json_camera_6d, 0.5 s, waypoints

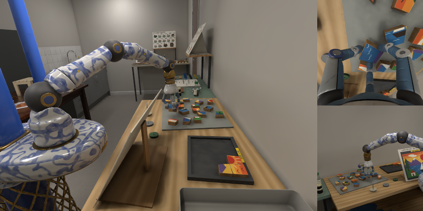R 88 9 1031, 13 94 32, 90 2 -43, 45, tips 0 -28 145, 28 14 146, -29 15 146. Base. Camera 448, -6 -93 -35
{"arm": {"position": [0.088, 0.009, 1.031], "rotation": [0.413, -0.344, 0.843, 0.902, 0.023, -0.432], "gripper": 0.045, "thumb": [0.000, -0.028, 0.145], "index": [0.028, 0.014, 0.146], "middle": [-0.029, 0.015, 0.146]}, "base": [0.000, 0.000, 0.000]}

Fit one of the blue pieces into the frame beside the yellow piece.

{"arm": {"position": [0.119, 0.059, 0.856], "rotation": [0.359, -0.339, 0.869, 0.925, 0.007, -0.379], "gripper": 0.031, "thumb": [0.000, -0.025, 0.144], "index": [0.019, 0.012, 0.143], "middle": [-0.020, 0.012, 0.144]}, "base": [0.000, 0.000, 0.000]}
